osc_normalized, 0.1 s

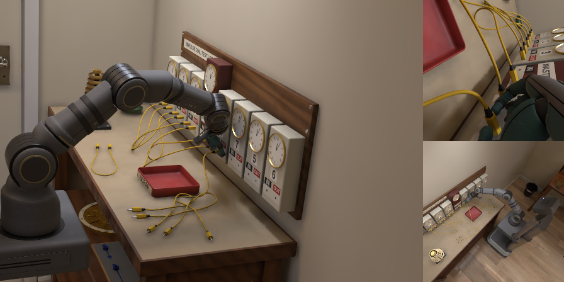R 621 224 102, 46 0 -89, -1 100 0, 10, tips 15 22 90, 16 51 91, 6 37 54. Base. Camera -147 -1386 760, 39 86 -33, 92 -39 9

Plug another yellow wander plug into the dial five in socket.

[-0.002, -0.001, 0.007, 0.000, 0.000, 0.000, 0.66, -0.001, 0.010, 0.006, 0.000, 0.000, 0.000, 0.000, 0.000, 0.006, 0.000, 0.000, 0.000]
